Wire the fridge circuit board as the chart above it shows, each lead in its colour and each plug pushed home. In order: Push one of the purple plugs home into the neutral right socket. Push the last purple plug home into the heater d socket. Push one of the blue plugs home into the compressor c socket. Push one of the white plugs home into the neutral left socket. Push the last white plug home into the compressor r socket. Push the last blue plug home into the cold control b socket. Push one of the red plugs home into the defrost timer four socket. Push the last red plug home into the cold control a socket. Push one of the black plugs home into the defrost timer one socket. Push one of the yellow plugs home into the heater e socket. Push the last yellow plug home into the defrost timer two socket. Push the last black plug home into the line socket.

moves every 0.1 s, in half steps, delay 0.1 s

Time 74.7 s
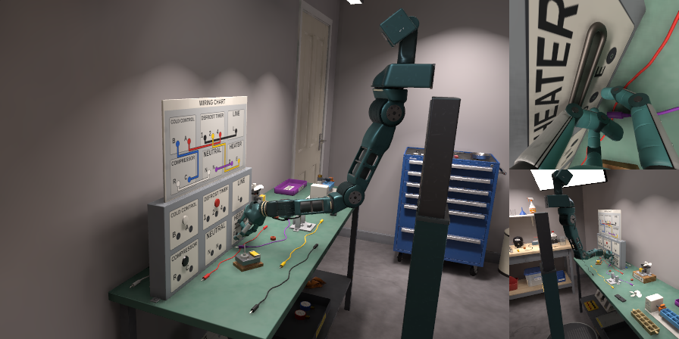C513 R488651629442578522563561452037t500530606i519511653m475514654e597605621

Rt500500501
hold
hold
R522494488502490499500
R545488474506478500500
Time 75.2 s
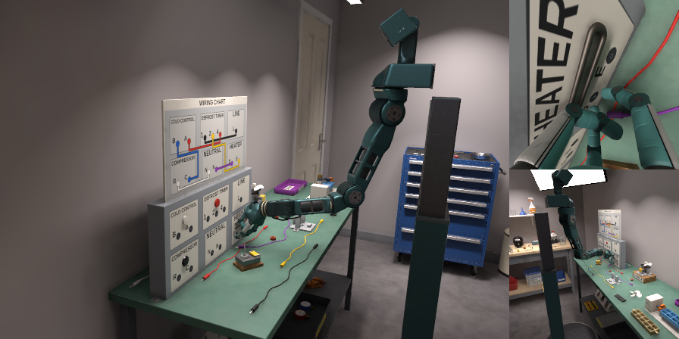C513 R488651629441578522563561452033t500530607i519511653m481511652e599606621

R553484465513460503500
R548484464518448506500
R540496471519452509500
R529512476515464510500
R515522486508480506500
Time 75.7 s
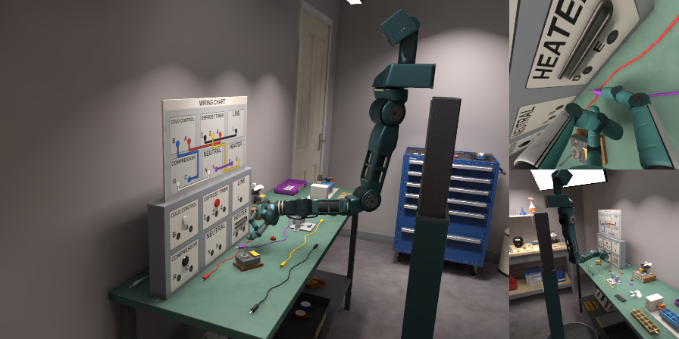C513 R500648621433574510572568484033t500530607i519511653m481511652e615609624

R505520495502492501500
R499512498
hold
hold
hold
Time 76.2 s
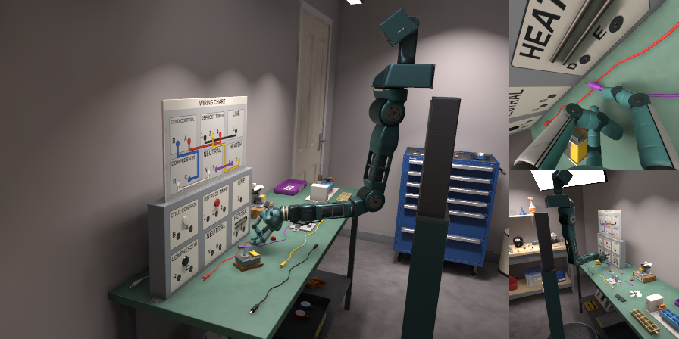C513 R501652618431572506571570494033t500530607i519511653m481511652e618610625

R492504502
R482508503500502500500
R480512503
R480512503
R482512503
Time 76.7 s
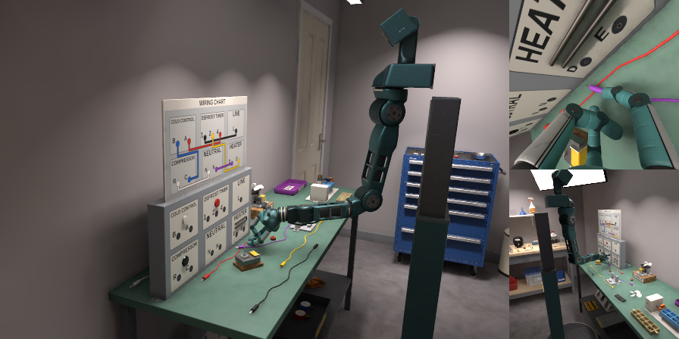C513 R498653619431572507571570493033t500530607i519511653m481511652e614609625

R482510503500502500500
R484510502
R486510502
R490512503
R496514501
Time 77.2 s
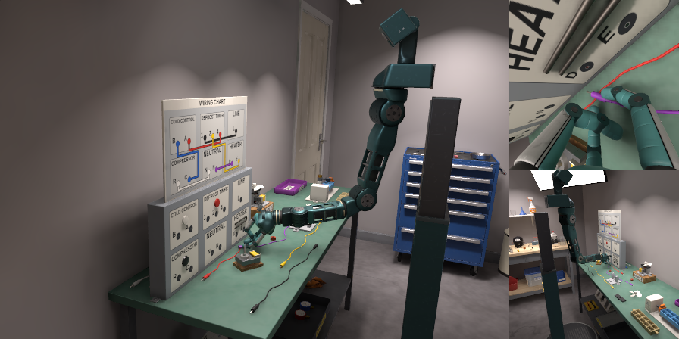C513 R494656620431572507571570492033t500530607i519511653m481511652e609608624

R498512501
R500510500
R500512500
R499512498
hold
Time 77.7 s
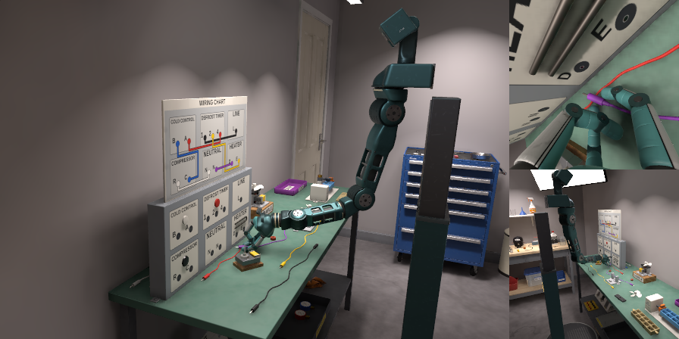C513 R493659620430571507571570492032t500530607i518511652m481511652e607608624

R502506499499500498500m500500501
Ri502501501
Ri503502502m499501502
Ri492496501m508495501
Ri483490494m522487487
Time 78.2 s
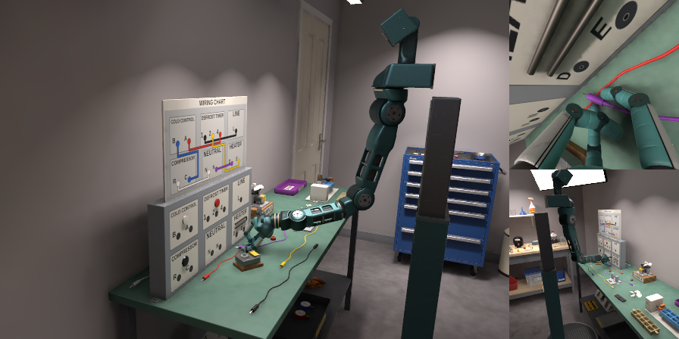C513 R493659620431572507571570492030t500530607i518510652m483510652e607608624

hold
Ri490496496m516491488
Ri489497495m513493490
Ri489497495
Ri488497495m512493492
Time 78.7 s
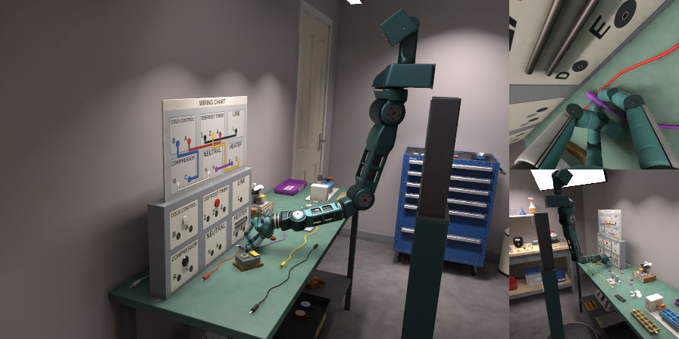C513 R493660620431572507571570492021t500530607i513508653m490506650e607608624

Ri488497495
Ri488497495m511493493
Ri488497495m511493493
hold
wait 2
R501500502
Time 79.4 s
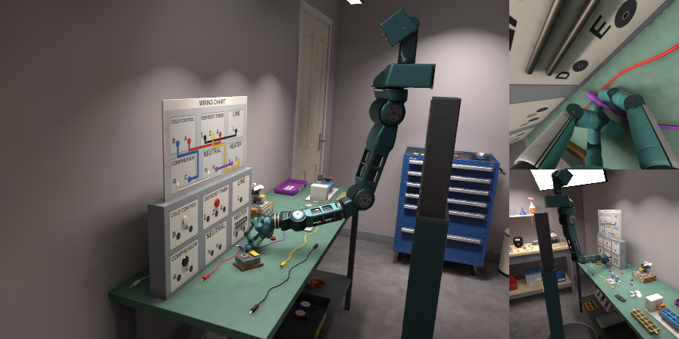C513 R493660620431572507571570492021t500530607i514508652m490506649e607608624

R501496502
R500492500
R500480500
R500470500
R500460500
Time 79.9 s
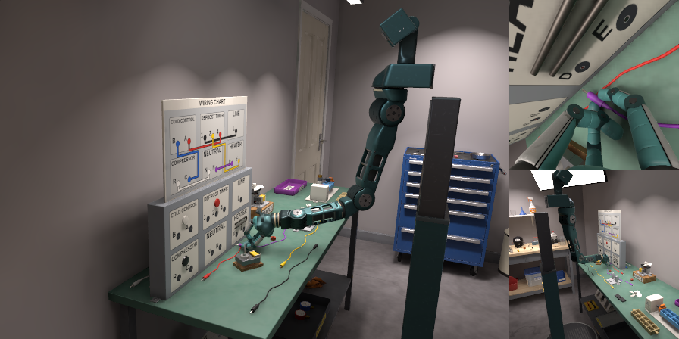C513 R493658620431572507572569492021t500530607i514508653m491505649e608608624

R500458500
R500464500
R500474500
R500486500
hold
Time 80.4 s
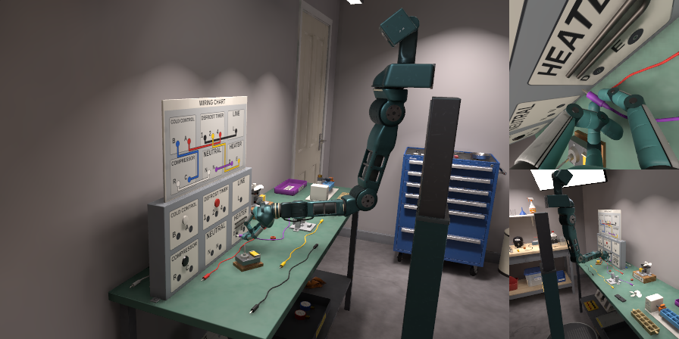C513 R493648620431572507571569492021t500530607i514508653m491505649e610609624

hold
R509496502491510498500
R520494505482522496500
R528496505476534494500
R533500506469544494500
